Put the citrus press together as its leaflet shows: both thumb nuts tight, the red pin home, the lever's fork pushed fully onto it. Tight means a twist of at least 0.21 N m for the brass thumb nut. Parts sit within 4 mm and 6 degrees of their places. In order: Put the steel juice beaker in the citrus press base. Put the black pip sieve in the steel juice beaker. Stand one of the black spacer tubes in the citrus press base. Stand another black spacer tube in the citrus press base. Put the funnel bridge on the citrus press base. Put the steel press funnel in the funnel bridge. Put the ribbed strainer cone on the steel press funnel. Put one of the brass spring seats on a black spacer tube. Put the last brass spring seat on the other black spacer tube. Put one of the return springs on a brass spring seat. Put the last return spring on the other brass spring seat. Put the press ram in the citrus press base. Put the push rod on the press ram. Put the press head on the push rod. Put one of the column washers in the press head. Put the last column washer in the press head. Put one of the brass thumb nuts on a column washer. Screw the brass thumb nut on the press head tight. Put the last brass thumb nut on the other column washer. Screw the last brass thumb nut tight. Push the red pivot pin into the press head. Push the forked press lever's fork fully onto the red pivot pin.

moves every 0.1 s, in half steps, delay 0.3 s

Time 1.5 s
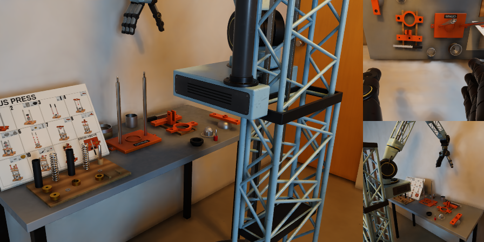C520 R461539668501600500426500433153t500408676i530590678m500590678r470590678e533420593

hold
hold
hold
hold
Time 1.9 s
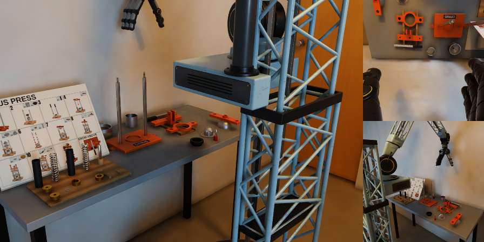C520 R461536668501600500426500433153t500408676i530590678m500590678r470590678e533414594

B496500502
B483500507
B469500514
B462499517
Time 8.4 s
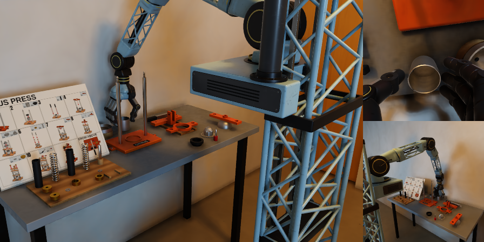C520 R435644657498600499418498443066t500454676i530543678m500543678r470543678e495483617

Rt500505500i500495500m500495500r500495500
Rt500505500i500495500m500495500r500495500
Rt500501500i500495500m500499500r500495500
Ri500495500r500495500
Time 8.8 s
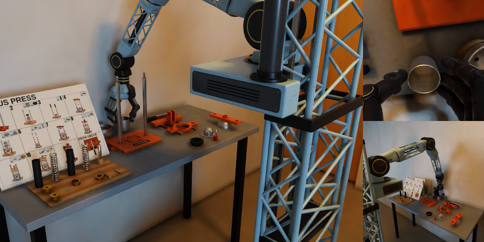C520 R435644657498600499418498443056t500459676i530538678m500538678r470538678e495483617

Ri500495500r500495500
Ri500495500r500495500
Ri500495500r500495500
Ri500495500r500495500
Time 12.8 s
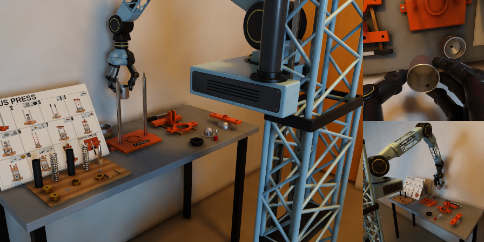C520 R435603657498600499418498443052t500461676i530524678m500536678r470513679e505456609

R521416451500536497500
R531438426500556497500
R539466409500568497500
R543486403500574497500
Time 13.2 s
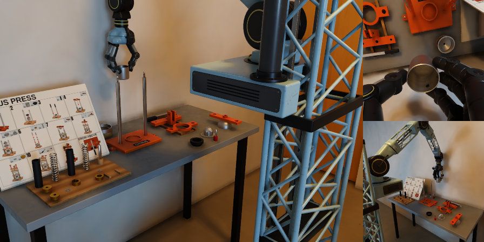C520 R436580654498600499413498451052t500461676i530524678m500536678r470513679e512442601

R544506401497576498500
R541520406497572498500
R535546421500560497500
R526574440500546497500
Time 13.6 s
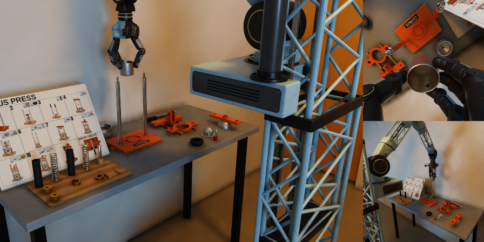C520 R445574634499600500400499501052t500461676i530524678m500536678r470513679e514427584

R515596466498528499500
R505602489498510499500
R503588500
R500566500
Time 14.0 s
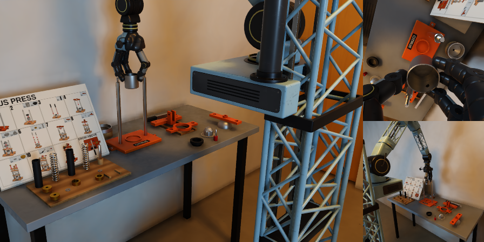C520 R451586618500600500409500541052t500461676i530524678m500536678r470513679e509424574

R501534498
R500510500
hold
hold
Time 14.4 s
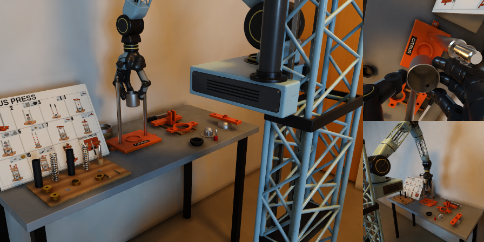C520 R452603618501600499410501543052t500461676i530524678m500536678r470513679e500434581

R494526501
R492556501
R492576501
R497582500
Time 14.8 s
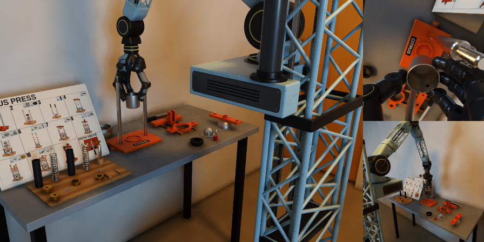C520 R452604618501600500409501542052t500461676i530524678m500536678r470513679e500435581

R503586500
R500584500
R500574500
R501558498
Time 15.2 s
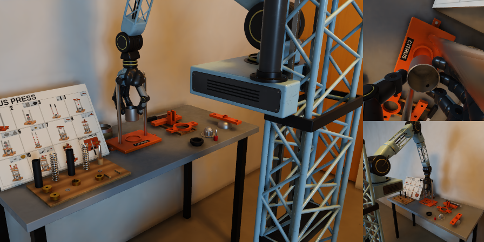C520 R450621618501600499409501542052t500461676i530524678m500536678r470513679e492446587

R500532500
R500510500
hold
Rm500495499
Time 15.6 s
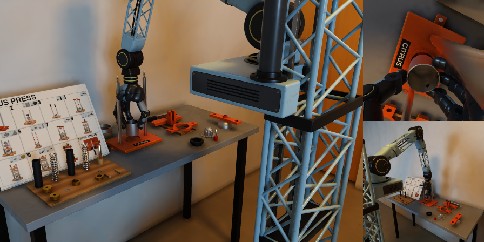C520 R450636618501600499409501542052t500461676i530524678m500536678r470513679e485458592

R502502501
R502512501
R502520501
R500520500
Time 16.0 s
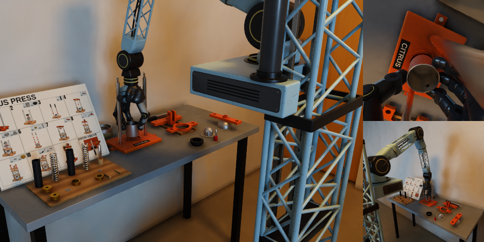C520 R450636618501600500409501542052t500461676i530524678m500536678r470513679e485459592

R501514498
R501506498
hold
hold
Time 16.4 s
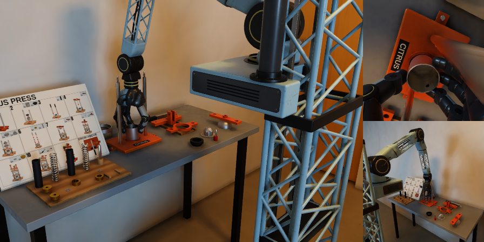C520 R450640618501600499409501542052t500461676i530524678m500536678r470513679e484462593

R500500500t500505500i500497500m500497500r500497499
Rt500499500i500499500m500499500r500499500
Ri500501500m500501500r500501500
hold
Rt500500499i500502500m500502500r500502500
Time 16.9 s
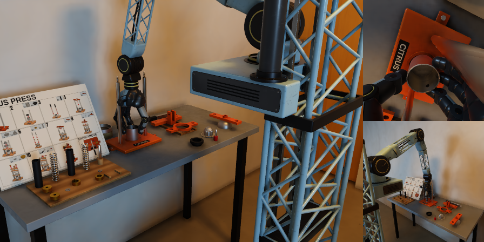C520 R451640618501600500409501542052t500460676i530524678m500535678r470513679e483462593

Rt500499500i500502500m500502500r500502500
Rt500495500i500506500m500505500r500506500
Rt500491500i500514500m500509500r500513499
Rt500488500i500519500m500511500r500519499
Rt500489500i500516500m500511500r500519499
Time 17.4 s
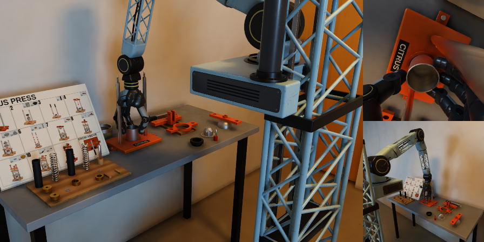C520 R451640618501600500409501542057t500458676i530526678m500538678r470515679e483462593

Rt500494500m500507500r500516500
Rt500498500m500502500r500513500
Rt500501500i500501500r500511500
Rt500502500m500498500r500507500
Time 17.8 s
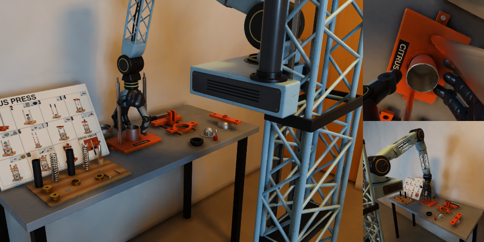C520 R451640618501600500409501542079t500447676i530544678m500549678r470534678e483462593

Rt500503500m500497500
Rt500504500m500497500
hold
R500484500i500501500m500499500r500502500
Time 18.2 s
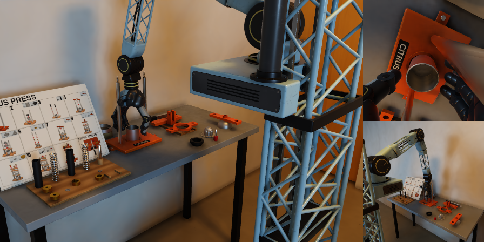C520 R451640618501600500409501542079t500447676i530546678m500549678r470546678e483462593

R500456500
R500430500r500501500
R501418498
R500414500
R500412500
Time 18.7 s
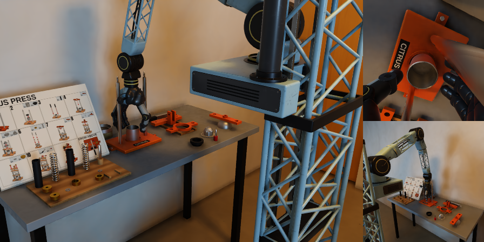C520 R450636618501600500409501542075t500450676i530547678m500548678r470547678e485459592

R500412500e533438465
R502412501
R500408500
R500402500
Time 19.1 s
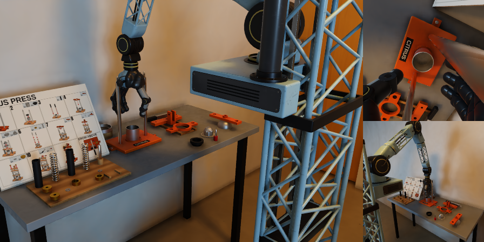C520 R450618618500600500409500542075t500450676i530547678m500548678r470547678e493445586

R500398500
R500396500
R514398501
R538404498
